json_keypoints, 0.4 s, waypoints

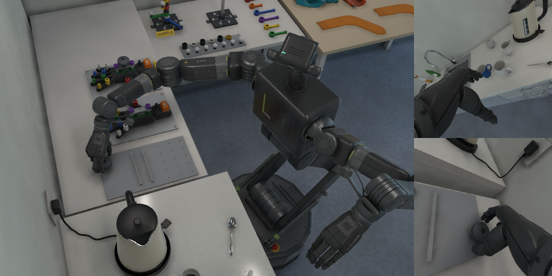R 676 -272 891, 1 1 -100, 75 66 1, 67, tips 15 6 124, 23 88 125, 6 88 125, -10 40 66, -21 39 60. L 353 504 1198, 0 0 -100, -100 0 0, 96, tips 15 12 123, 21 -106 124, 4 -106 125, -13 -107 122, -28 -104 102. Base. Camera 914 705 2250, -37 -50 -78, -83 55 4
{"right": {"points": [675.2, -273.4, 1011.2, 643.7, -301.0, 890.6, 709.2, -243.4, 891.8], "thumb": [15.1, 5.6, 124.5], "index": [23.3, 87.8, 125.4], "middle": [6.2, 87.9, 125.3], "ring": [-10.0, 40.1, 66.2], "little": [-21.0, 38.7, 59.5]}, "left": {"points": [353.3, 504.0, 1318.3, 295.1, 503.7, 1198.3, 411.1, 503.7, 1198.2], "thumb": [15.0, 12.0, 123.1], "index": [21.1, -105.6, 124.2], "middle": [4.0, -106.2, 125.3], "ring": [-12.6, -106.9, 121.5], "little": [-28.2, -104.4, 102.2]}, "base": [0.0, 0.0, 0.000]}

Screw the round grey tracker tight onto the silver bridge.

{"right": {"points": [674.9, -273.3, 1008.2, 645.9, -298.8, 887.6, 706.4, -245.4, 888.8], "thumb": [15.1, 9.6, 124.5], "index": [23.3, 83.8, 125.4], "middle": [6.2, 83.9, 125.3], "ring": [-9.6, 40.1, 66.1], "little": [-21.3, 38.6, 58.9]}, "left": {"points": [352.9, 504.1, 1318.3, 294.9, 503.8, 1198.3, 410.9, 503.8, 1198.3]}}
